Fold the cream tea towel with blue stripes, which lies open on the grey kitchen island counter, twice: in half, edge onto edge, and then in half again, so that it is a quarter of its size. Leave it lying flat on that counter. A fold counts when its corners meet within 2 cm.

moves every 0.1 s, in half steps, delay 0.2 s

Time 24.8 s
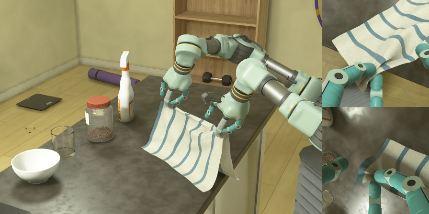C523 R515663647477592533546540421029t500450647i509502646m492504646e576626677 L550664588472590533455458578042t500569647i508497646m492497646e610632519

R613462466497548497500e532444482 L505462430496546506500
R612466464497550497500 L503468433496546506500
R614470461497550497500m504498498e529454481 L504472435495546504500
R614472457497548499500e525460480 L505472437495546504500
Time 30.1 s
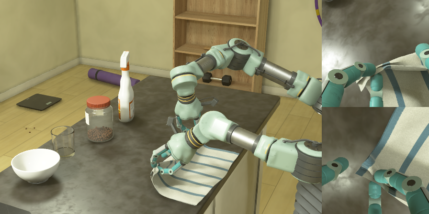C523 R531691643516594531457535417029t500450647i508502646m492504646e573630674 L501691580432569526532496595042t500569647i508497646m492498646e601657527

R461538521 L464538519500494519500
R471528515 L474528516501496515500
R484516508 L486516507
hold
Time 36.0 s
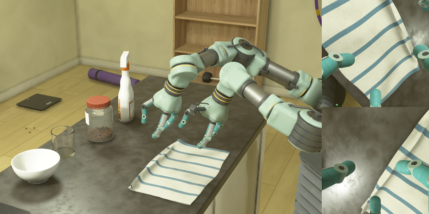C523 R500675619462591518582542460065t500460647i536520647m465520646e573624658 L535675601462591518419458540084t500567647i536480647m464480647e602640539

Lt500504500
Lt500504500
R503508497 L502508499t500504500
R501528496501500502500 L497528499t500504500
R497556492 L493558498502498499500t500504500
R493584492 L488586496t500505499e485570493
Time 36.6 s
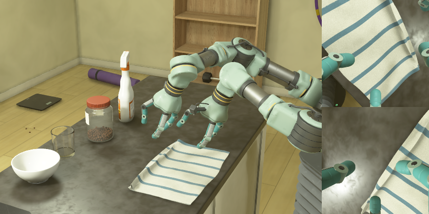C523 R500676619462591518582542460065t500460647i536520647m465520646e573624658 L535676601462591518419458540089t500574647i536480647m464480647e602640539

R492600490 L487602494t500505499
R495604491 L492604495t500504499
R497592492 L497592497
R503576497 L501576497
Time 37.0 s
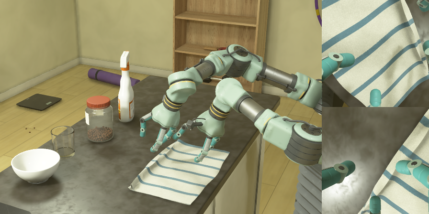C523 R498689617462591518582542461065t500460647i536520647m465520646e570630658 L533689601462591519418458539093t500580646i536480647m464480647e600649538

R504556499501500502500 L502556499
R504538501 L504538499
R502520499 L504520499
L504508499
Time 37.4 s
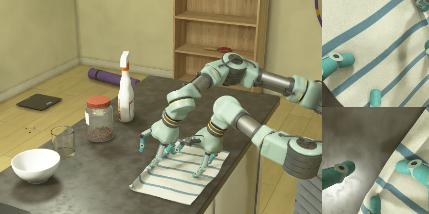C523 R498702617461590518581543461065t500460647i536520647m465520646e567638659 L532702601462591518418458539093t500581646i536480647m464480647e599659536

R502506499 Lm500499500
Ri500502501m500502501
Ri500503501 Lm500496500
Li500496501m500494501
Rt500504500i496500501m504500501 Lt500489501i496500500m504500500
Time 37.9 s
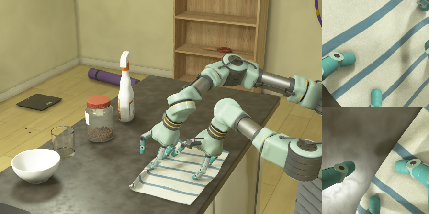C523 R498703617461590518581543461064t500460647i535518646m465519646e567639659 L532703600462591518418458539092t500581646i536481646m464481646e599659536

R502508499t500512500i489496500m511495500 L502508499t500476500i489504500m511504500
R504508499t500512500i489496500 L502510499t500477500i489505500m511505500
Rt500513500i489496500m511495500 L504510499t500481499i490504500m510505500
R506506498t500513499i489496500m511495500 Lt500485500i490504501m510504501
Rt500513500i490496501m510496501 L506506498t500487500i491504501m510504501
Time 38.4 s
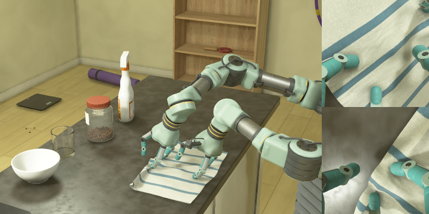C523 R498703617461590518581543461046t500469647i528514646m473514646e567639659 L532703601462591518418458539068t500561647i529485646m471485646e599660536

R506504498t500511500i490496501m510496501 L506508498t500488500i491504501m510503501
R506502498t500505500i494498500m504499500 Lt500488500i490504501m510503501
R506504498t500504500i495499500m505499500 L503508497t500488500i496500500m505500500
R506506500t500504498i496499498m505499498 L503508497t500488500i496500500m504500500
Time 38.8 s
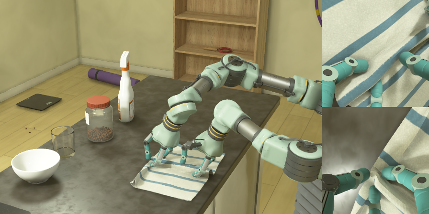C523 R498704616461590518581543461019t500484647i516508646m484508647e566639659 L533704600462591519418458539039t500544647i518492646m483492646e599660535

Rt500510495i488495494m512494494 L505508496t500488500
R504506499t500516491i482491488m519491488 L506508498t500488500
R504504499t500516491i481490488m518491488 L506508498t500488500
R505504496t500513493i483491489 L506510498t500487500
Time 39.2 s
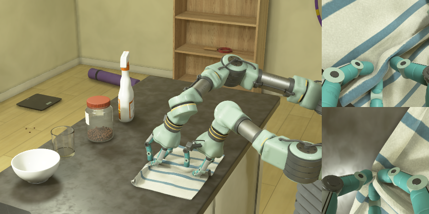C523 R499705616461590518581543461007t500488646i511505645m490504645e566640659 L533705600462590519418457539020t500530647i512496645m489496645e599661535

Lt500497499i496499500m504499500
R506506498m516493490 L505510496t500492496i487504495m513504495
R506508498 L505510496t500486492i479508489m521508489
R506508498 L505510496t500484491i479508487m521508487
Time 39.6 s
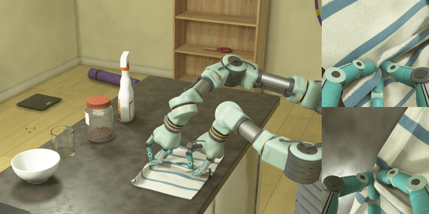C523 R499705616461590518581543461002t500491644i509504644m492502643e566640659 L533705600461590519419457539009t500518647i510498645m491498645e599661534

R506508498 L506510498t500487493
R506508498i483492490 L506512498
R506510498m515494490 Li479506488
Ri484492490 L506512498
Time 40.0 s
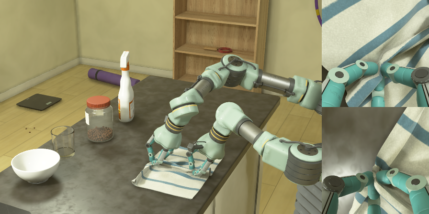C523 R500705616461590518581543461002t500491644i509504644m493502643e566640659 L534706600461590519419457539005t500515645i509501644m493501644e599661534

hold
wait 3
R504508499 Lt500509501i495496500m503496500
Lt500514503
Lt500515504
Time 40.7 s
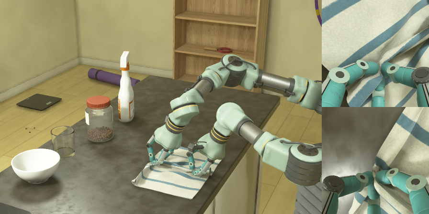C523 R500705616460590518581544461002t500491645i509504643m493502643e566640659 L534706600461590519419457539005t500516645i509502644m493502644e599662533

Lt500516503
Lt500516502
Lt500516501
Lt500516500
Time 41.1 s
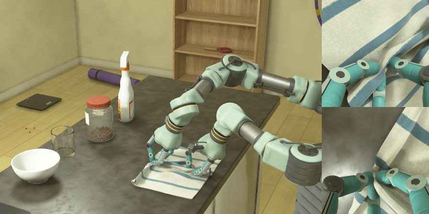C523 R500705616461590518581544461002t500491645i509504643m493502643e566640659 L534706600461590519419457539017t500531648i509503644m492503644e599662533

Lt500516500
Lt500516499
Lt500516498
Lt500513497
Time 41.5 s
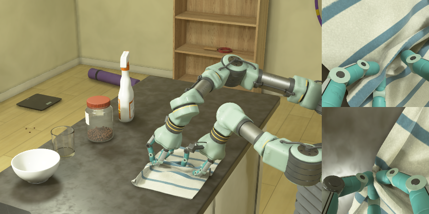C523 R500705616461590518581544461002t500491645i509504643m493502643e566640659 L534706600461590519419457539032t500554649i509503644m492503644e599662533

Lt500508498
hold
hold
Rt500493500i494498500m504500501
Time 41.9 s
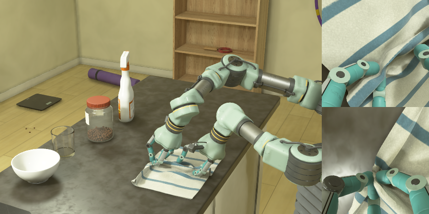C523 R500705616461590518581544461002t500491645i509504643m493502643e566640659 L534706600461590519419457539041t500568647i509503644m492503644e599662533

Rt500492501
Rt500491501
Rt500489502i495501500
Rt500489501
Rt500489501
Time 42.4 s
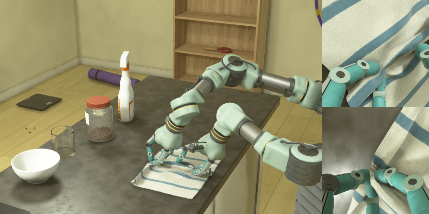C523 R500705615461590518581543461007t500483645i509501644m492499645e566640659 L534706600461590519419457539042t500569647i509503644m492503644e599662533

Rt500488501
Rt500488501
Rt500488500
Rt500488499
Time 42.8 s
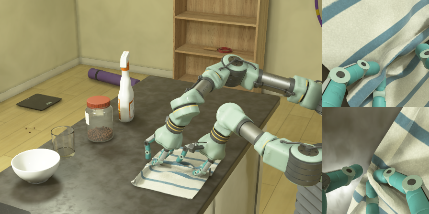C523 R500705615461590518581543461016t500469647i509500645m492499645e566640659 L534706600461590519419457539042t500569647i509503644m492503644e599662533

Rt500488499
hold
hold
hold
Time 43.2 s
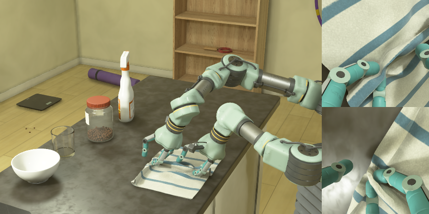C523 R500705615461590518581543461026t500454647i509500645m492499645e566640659 L534706600461590519419457539042t500569647i509503644m492503644e599662533

R502494499 L502494499
R501476497 L497476499
R500448494 L494450496
R500420489498500501500 L491422493
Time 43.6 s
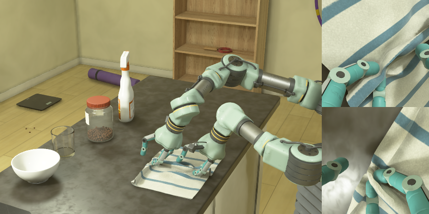C523 R500705615461590518581543461029t500450646i509501645m492499645e566640659 L534706600461590519419457539042t500569647i508502644m492502644e599662533

R500396483497498503500 L488396485501498504500
R494386477494498506500 L486384479
R485384471493496509500 L481382471502500506500
R477386466491496510500 L474382465500500506500
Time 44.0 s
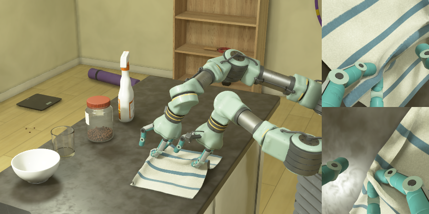C523 R499693614461590517581543461029t500450646i509503646m492501646e568634658 L532694598461590518418457539042t500569647i508498646m491498646e600655535

R471390460490494512500 L468388458500500506500
R464396453486494516500 L463394452501498508500
R459410447485494518500 L458410443501498508500
R456428442483492519500 L456426437502498510500
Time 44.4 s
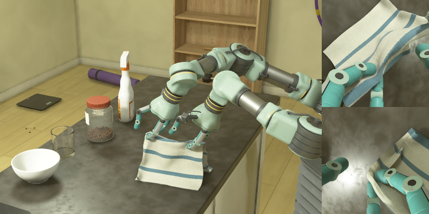C523 R495675608455589511580545460029t500450646i509503646m492501646e571628653 L527676593459589519420455538042t500569647i508498646m491498646e602643536

R458450443485492516500 L456448437502500510500
R459468447485492516500 L459466440502500510500
R468482458488494515500 L468480452
R478488468491496512500 L476488464500498506500
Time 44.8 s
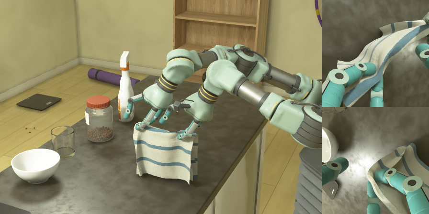C523 R487664599447585502577549459029t500450646i509503646m492501646e572626644 L519664583454587519422450538042t500569647i508498646m491498646e604636538

hold
R498494490
R503496497 L502498495
R504498499498500501500 L503498497
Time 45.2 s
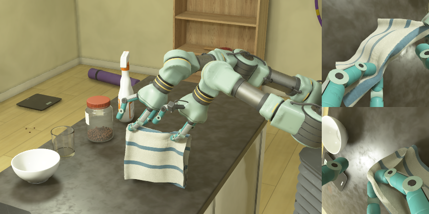C523 R483662594442582497575551459029t500450646i509503646m492502646e571629639 L515663578452585519423448537042t500569647i508498646m491498646e604636538

hold
R504498501
hold
hold
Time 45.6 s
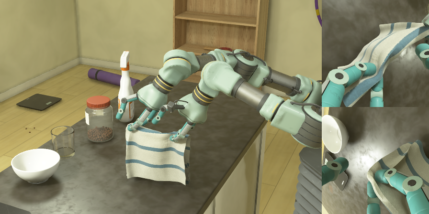C523 R483662594442582496575551458029t500450646i509503646m492502646e571629639 L514663578451585519423448537042t500569647i508498646m491498646e604636538

hold
R508496499 L508496499
hold
hold
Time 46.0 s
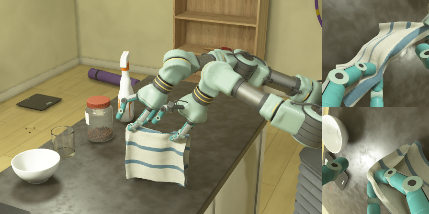C523 R483662594442582496575551458029t500450646i509503646m492502646e571629640 L514663578451585519423448537042t500569647i508498646m491498646e604636538

hold
hold
hold
hold
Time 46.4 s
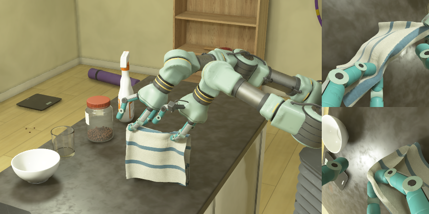C523 R483662594442582496575551458029t500450646i509503646m492502646e571629640 L515662578451585519423448537042t500569647i508498646m491498646e604636538

hold
hold
hold
hold
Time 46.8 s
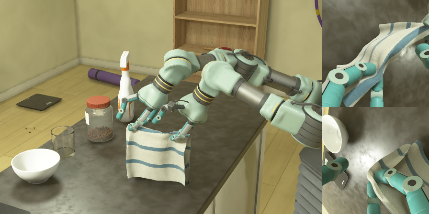C523 R483662594442582496575551458029t500450646i509503646m492502646e571629640 L515662578451585519423448537042t500569647i508498646m491498646e604636538

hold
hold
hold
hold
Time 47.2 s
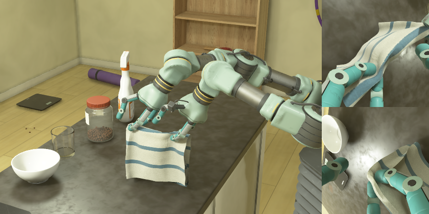C523 R483662594442582496575551458029t500450646i509503646m492502646e571629640 L515662578451585519423448537042t500569647i508498646m491498646e604636538

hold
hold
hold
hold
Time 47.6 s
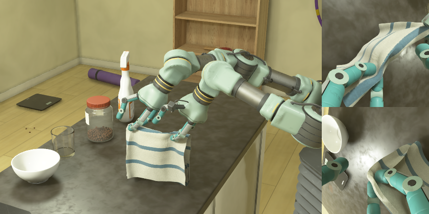C523 R483662594442582496575551458029t500450646i509503646m492502646e571629640 L515662578451585519423448537042t500569647i508498646m491498646e604636538

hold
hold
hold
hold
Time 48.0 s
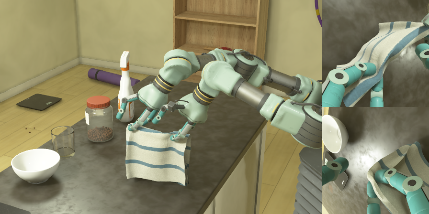C523 R483662594442582496575551458029t500450646i509503646m492502646e571629640 L515662578451585519423448537042t500569647i508498646m491498646e604636538

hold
R512504515502500499500 L511504513502502499500
R519510529503502497500 L518512527504504499500
R529520551505504492500 L530522549508506497500
R536528566507504489500 L538530563510506498500
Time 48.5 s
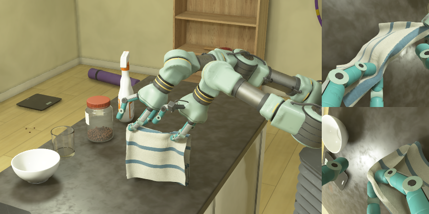C523 R483663594442582496575551458029t500450646i509503646m492502646e571629640 L515663578451585519423448537042t500569647i508498646m491498646e604636538

R542536576508506487500 L544536574512506498500e488542490
R544540582509506484500 L546542579512506498500
R544546582509506484500 L546548579511508496500
R542552581507504485500 L545552577511508496500
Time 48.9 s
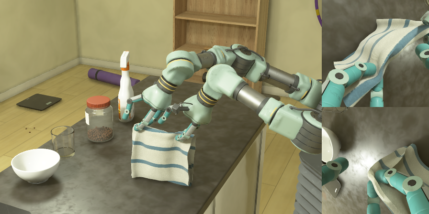C523 R488667603446584500577549458029t500450646i509503646m492502646e571627651 L520667587453585525424447537042t500569647i508498646m491498646e603640535

R541558579508504487500 L544556575511506496500
R541560577506504487500i495499498 L544560574511506496500
R540560575508504487500 L542562574511506496500
R539562573506504487500 L541562572511506496500
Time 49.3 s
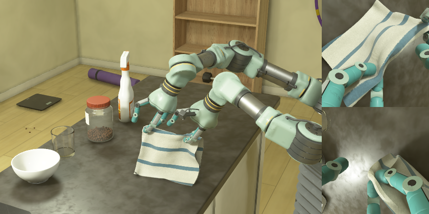C523 R494676617454588505579544458029t500450646i509503646m492502646e571628664 L526676600456584531424446537042t500569647i508498646m491498646e601647535

R539562573506504487500 L541562572511506496500
R537564574507504489500 L540564570509504497500
R537564574507504489500 L540564570509504497500
R536562570507504489500 L540562569508504497500
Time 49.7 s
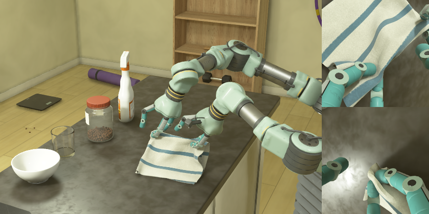C523 R500686629460591509581540458029t500450646i509503646m492502646e572631676 L533686613459583538424446536042t500569647i508498646m491498646e599656537

R533554562505504490500 L535554562508504497500
R530546555505502492500 L532546552508504497500
R524536542504502494500 L526536542
R519528534 L520526531504502499500
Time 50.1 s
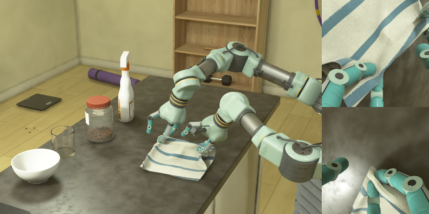C523 R506697641466593513583537457029t500450646i509503646m492502646e574635685 L538697624461582542424446535042t500569647i508498646m491498646e598664541

R513516519501502497500 L513516519
R508506510
L505500502
hold
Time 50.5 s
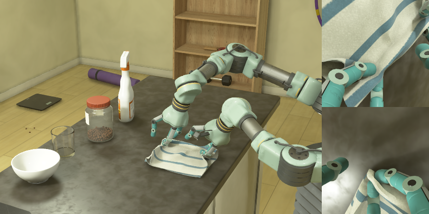C523 R509703648468594515583535457029t500450646i509503646m492502646e575638690 L542702631463581545424446535042t500569647i508498646m491498646e598669544

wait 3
R501496497 L501498497
R499496498
hold
L502496499
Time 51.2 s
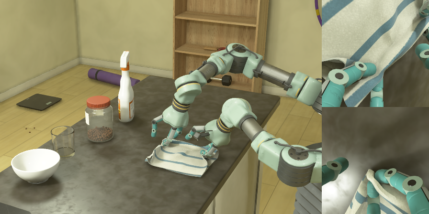C523 R509703648469594515583535457029t500450646i509503646m492502646e575638690 L542703631463581545424446535042t500569647i508498646m491498646e598669544

L502496499
R504496499
hold
R504496501t500512500i528519499m472520499 L504496501t500475500i530480500m470480500
R505494502t500505500i539526497m460528497 L505494502t500476500i542473497m459473497
R506492506i538524497m461526497 L506494506i538476497m463476497
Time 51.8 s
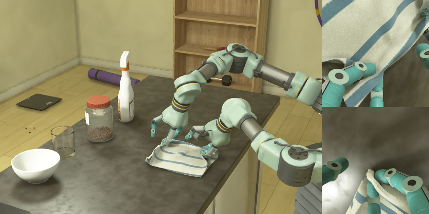C523 R509703648469594515583535457029t500450646i509503646m492502646e575638690 L542702631463581545423446535042t500569647i508498646m491498646e598669544

R507490508i516509499m484510499 L506494506i529481496m486491499
R508488510i500499501m500499501 L507496508i521484498m501501501
R509486512 L508492510i516486500
R509474512 L510482509i512488501e500502513
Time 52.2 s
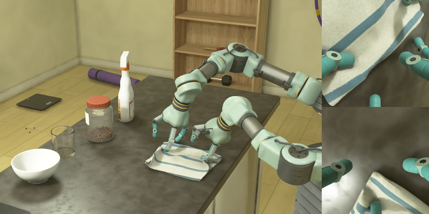C523 R509702649469594515583535457083t500455647i545527644m455527644e576638691 L542701632463581545424445535078t500545647i539480643m455473644e598668545

R509458512 L511464507502500499500i508489503e499490509
R510436511 L515444495i504492503m501501501
R512416515 L519420476i499497503
R514414516 L526414448i489507502
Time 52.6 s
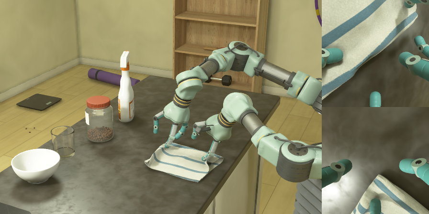C523 R510699651469594515583535457075t500455647i540523646m460523646e577636693 L543699633463581545424446535085t500545647i551470643m460477646e598667547

R514422514 L530422419i487510501
R513438512 L535436396i489509501
R510448511 L534450383i494506500
R510454511 L535454379
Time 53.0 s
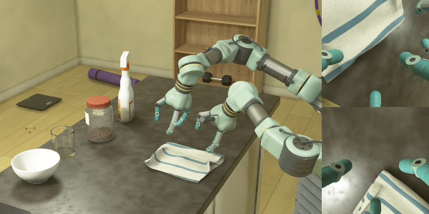C523 R512686653469594515583535457075t500455647i540523646m461523646e580630694 L546686627463581545424445535080t500545647i545472646m461477647e598659540

R512456510 L537458378
R513458512 L537460378
R512458510 L537460380
R512460510 L534462388e541494413
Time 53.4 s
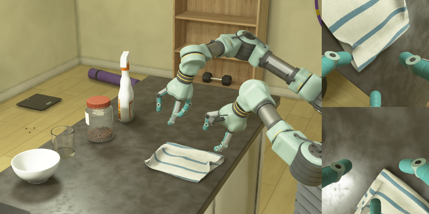C523 R513679655469594515583535457075t500455647i540523646m461523646e583627695 L551679608462581546424445534075t500545647i540477646m461478647e603656522

R509464507 L530466400
R508470505 L525472416
R506476506 L519478436
R506484504 L515484454
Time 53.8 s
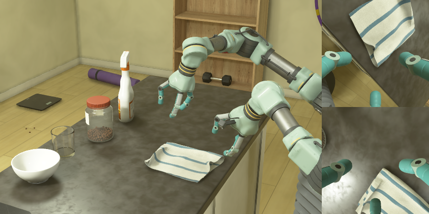C523 R514673657469594515583535457075t500455647i540523646m461523646e585624696 L557673590462581546424445535075t500545647i540477646m461478647e609654507

R505490502 L510490475
hold
L503496497
hold
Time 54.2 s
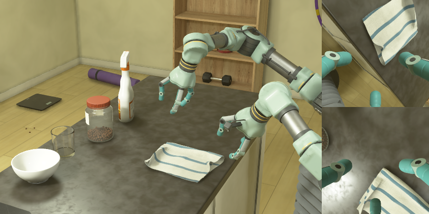C523 R515670658469594515583535457075t500455647i540523646m461523646e586623696 L559670581463581546424445535075t500545647i540477646m461478647e613653500

hold
R498502482500498500500t500508500i493496500m507496500
R491510463500494500500t500512500i490494500m510494500
R481520437501492502500t500512500i490494500m510494500
R475528418501490502500t500512500i490494500m510494500
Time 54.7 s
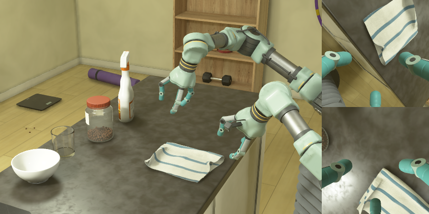C523 R515670658469594515583535457073t500456647i539522646m462522646e586623696 L559670581463581545424446535075t500545647i540477646m461478647e614653500

R469534403503488501500t500505500i491495500m509495500
R467538397503486501500t500505500i496498500m504498500e454514413
R466538393501486502500i496498500m503498500e456516407
R466540393501486502500t500506498i496497498m504497498
